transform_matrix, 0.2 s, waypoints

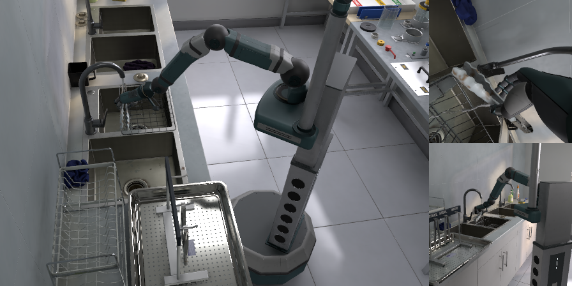R 757 218 111, 48 -20 -85, 69 69 22, 26, tips 15 25 125, 24 68 125, 6 65 126. Base. Camera -214 1374 1376, 28 -65 -71, -89 -45 7
matrix: -0.546 0.686 0.481 0.757 0.693 0.692 -0.200 0.218 -0.470 0.224 -0.854 0.111; gripper: 0.026; thumb: 0.015 0.025 0.125; index: 0.024 0.068 0.125; middle: 0.006 0.065 0.126
base: 0.000 0.000 0.000

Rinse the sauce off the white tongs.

matrix: -0.553 0.680 0.482 0.756 0.682 0.701 -0.206 0.218 -0.478 0.215 -0.851 0.111; gripper: 0.011; thumb: 0.015 0.028 0.125; middle: 0.006 0.062 0.125
